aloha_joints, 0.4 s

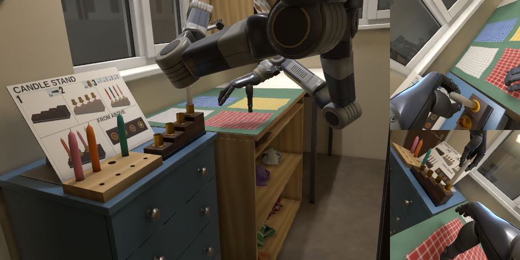R joints 91 24 -55 108 64 -83 -45, 437 -330 842, 27 14 -95, 84 45 31, 96, tips 15 -12 123, 21 106 124, 4 106 125, -13 107 122, -28 104 102. L joints -15 80 -59 62 39 -82 41, 553 -181 973, 2 -2 -100, -91 42 -3, 13, tips 15 -31 124, 23 -60 126, 6 -58 125, -10 -42 58, -21 -41 53. Torso joints 499. Base. Camera -28 791 1121, 48 -83 -29, -87 -48 -8
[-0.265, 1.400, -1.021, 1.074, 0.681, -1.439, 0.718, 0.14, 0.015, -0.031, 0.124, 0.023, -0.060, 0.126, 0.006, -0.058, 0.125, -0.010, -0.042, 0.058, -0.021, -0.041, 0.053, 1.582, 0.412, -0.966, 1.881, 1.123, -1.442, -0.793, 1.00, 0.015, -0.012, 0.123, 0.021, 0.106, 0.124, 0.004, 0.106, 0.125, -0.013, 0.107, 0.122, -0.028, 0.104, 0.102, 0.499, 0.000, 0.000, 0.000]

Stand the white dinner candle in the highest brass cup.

[-0.267, 1.399, -1.022, 1.070, 0.681, -1.439, 0.716, 0.14, 0.015, -0.030, 0.124, 0.024, -0.061, 0.126, 0.006, -0.058, 0.125, -0.009, -0.043, 0.057, -0.022, -0.041, 0.051, 1.581, 0.413, -0.966, 1.880, 1.124, -1.441, -0.792, 1.00, 0.015, -0.012, 0.123, 0.021, 0.106, 0.124, 0.004, 0.106, 0.125, -0.013, 0.107, 0.122, -0.028, 0.104, 0.102, 0.499, 0.000, 0.000, 0.000]
